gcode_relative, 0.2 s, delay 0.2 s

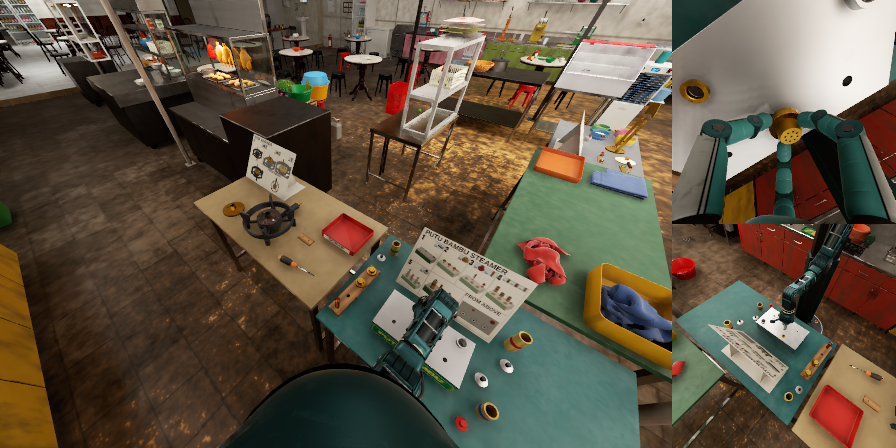R 400 -280 118, -31 3 -95, -95 11 31, 35, tips 0 -25 152, 23 13 152, -23 13 152. Base. Camera 111 4 971, 69 4 -72, 6 -100 0

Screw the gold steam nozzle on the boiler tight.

G91 G1 X-1.6 Y2.4 Z0.1 A-0.3 B0.0 C25.0 S38.7
M100 (thumb) 0.0 -1.8 0.0
